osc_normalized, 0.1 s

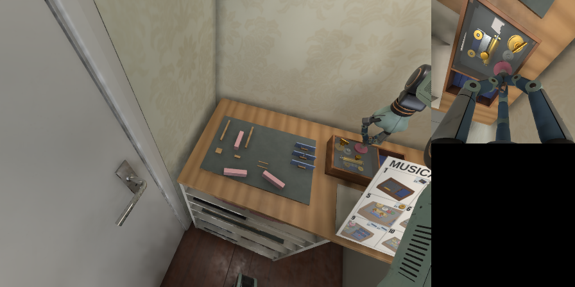R 635 -136 123, 2 -2 -100, 100 -1 2, 4, tips 0 -9 147, 9 6 146, -9 5 146. Base. Camera 40 236 699, 54 20 -82, 36 -93 0

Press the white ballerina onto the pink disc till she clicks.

[0.000, 0.000, 0.000, 0.000, 0.000, 0.000, 1.00, 0.000, 0.000, 0.000, 0.000, 0.000, 0.000, 0.000, 0.000, 0.000, 0.000, 0.000, 0.000]
